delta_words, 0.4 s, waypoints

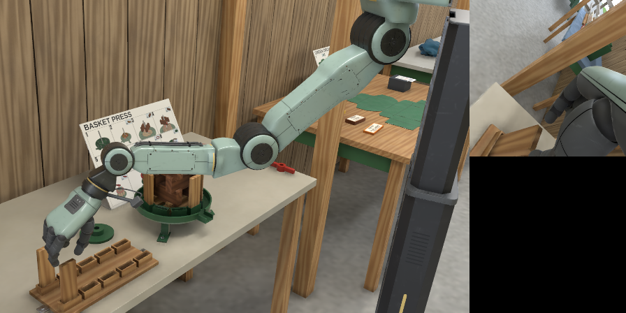R -339 766 1060, -20 97 16, -60 0 -80, 27, tips 20 24 148, 20 88 150, 8 52 90, -13 49 80. Base. Camera 930, 3 41 91, 100 -8 0

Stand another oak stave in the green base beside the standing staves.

R down 24 away 1 tipaway 0 close 1t499501500i500499500m500500500r500500500 B500500500
